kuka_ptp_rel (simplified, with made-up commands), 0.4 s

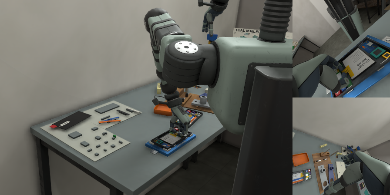R joints 142 -3 57 75 61 -23 -11, 562 11 402, 0 0 -100, 100 0 0, 81, tips 13 -10 103, 18 89 104, 3 90 105, -11 90 102. L joints 108 9 14 95 -4 -40 -126, 385 137 17, -4 16 -99, 64 76 10, 2, tips 15 -27 91, 16 -47 92, 5 -37 56, -8 -35 50. Torso joints 821. Base. Camera -673 388 618, 92 -10 -38, -9 -99 5

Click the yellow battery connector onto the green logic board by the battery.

R: PTP_REL {A1 -0.06, A2 -0.07, A3 -0.05, A4 -0.15, A5 -0.02, A6 -0.05, A7 -0.06}
L: PTP_REL {A1 -0.29, A2 0.03, A3 -0.11, A4 -0.30, A5 -0.06, A6 -0.06, A7 -0.13}
L: GRIP(0.0)
L: SET_index({index_x 0.2, index_y -1.1, index_z 0.5})
